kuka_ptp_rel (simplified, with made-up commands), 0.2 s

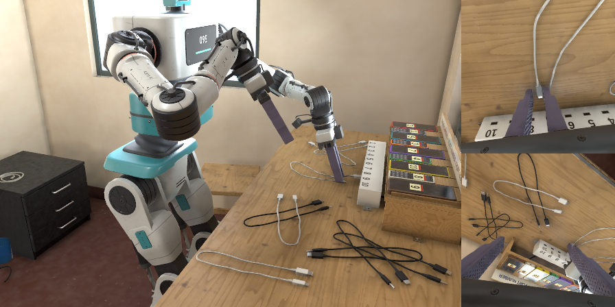R joints 70 39 -64 137 57 -101 61, 422 -104 224, 51 14 -85, -39 92 -8, 128. L joints 53 24 -66 89 39 -85 60, 555 114 24, 34 2 -94, -6 100 0, 20. Torso joints 355. Base. Camera 663 -1071 557, -35 86 -37, 93 37 0

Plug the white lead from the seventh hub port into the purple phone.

L: PTP_REL {A1 -0.47, A2 -0.24, A3 -0.24, A4 -0.73, A5 -0.47, A6 0.80, A7 -0.08}
